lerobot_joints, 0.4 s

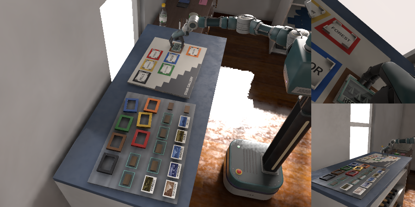R joints 73 45 -78 42 79 -47 5, 717 -432 31, -6 0 -100, 99 -13 -6, 49, tips 15 14 124, 23 78 126, 6 78 125, -10 43 56, -22 42 51. Torso joints 715. Base. Camera 573 1099 1144, 12 -65 -75, -98 -20 1
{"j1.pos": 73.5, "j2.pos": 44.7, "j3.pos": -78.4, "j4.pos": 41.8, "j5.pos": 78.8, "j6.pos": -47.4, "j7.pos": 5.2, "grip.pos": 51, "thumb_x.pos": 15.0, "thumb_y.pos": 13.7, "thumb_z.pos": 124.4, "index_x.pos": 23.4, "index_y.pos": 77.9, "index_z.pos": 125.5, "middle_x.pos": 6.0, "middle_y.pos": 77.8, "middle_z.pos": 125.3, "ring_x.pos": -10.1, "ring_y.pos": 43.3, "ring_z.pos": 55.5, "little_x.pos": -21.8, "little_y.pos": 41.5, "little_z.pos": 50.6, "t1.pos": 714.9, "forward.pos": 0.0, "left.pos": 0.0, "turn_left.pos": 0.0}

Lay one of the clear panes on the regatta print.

{"j1.pos": 72.2, "j2.pos": 46.0, "j3.pos": -77.6, "j4.pos": 43.5, "j5.pos": 78.8, "j6.pos": -44.5, "j7.pos": 5.6, "grip.pos": 36, "thumb_x.pos": 16.3, "thumb_y.pos": 29.1, "thumb_z.pos": 122.5, "index_x.pos": 22.8, "index_y.pos": 69.8, "index_z.pos": 124.6, "middle_x.pos": 6.3, "middle_y.pos": 69.7, "middle_z.pos": 123.2, "ring_x.pos": -10.2, "ring_y.pos": 43.6, "ring_z.pos": 55.3, "little_x.pos": -21.3, "little_y.pos": 41.5, "little_z.pos": 50.6, "t1.pos": 714.9, "forward.pos": 0.0, "left.pos": 0.0, "turn_left.pos": 0.0}
